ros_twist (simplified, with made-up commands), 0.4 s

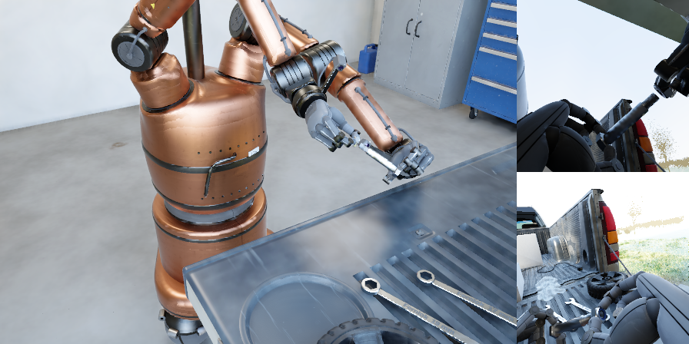R 651 -52 990, 82 33 -47, 46 -87 18, 7, tips 15 25 91, 15 51 91, 5 38 54, -8 36 48. L 718 -24 953, 31 -95 -10, -52 -8 -85, 7, tips 14 -25 90, 15 -51 91, 5 -38 52, -8 -36 47. Camera 1070 -562 1326, -69 50 -52, 59 81 -1

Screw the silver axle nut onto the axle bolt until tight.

right_twist: {linear: {x: 0.002, y: -0.001, z: -0.003}, angular: {x: -0.01, y: 0.04, z: 0.05}}
right_gripper: {position: 0.000}
right_thumb: {thumb_x: 0.000, thumb_y: 0.000, thumb_z: 0.000}
right_index: {index_x: 0.000, index_y: 0.000, index_z: 0.000}
right_middle: {middle_x: 0.000, middle_y: 0.000, middle_z: 0.000}
right_ring: {ring_x: 0.000, ring_y: 0.000, ring_z: 0.000}
left_twist: {linear: {x: 0.000, y: 0.000, z: 0.000}, angular: {x: 0.00, y: 0.00, z: 0.00}}
left_gripper: {position: 0.000}
left_thumb: {thumb_x: 0.000, thumb_y: 0.000, thumb_z: 0.000}
left_index: {index_x: 0.000, index_y: 0.000, index_z: 0.000}
left_middle: {middle_x: 0.000, middle_y: 0.000, middle_z: 0.000}
left_ring: {ring_x: 0.000, ring_y: 0.000, ring_z: 0.000}
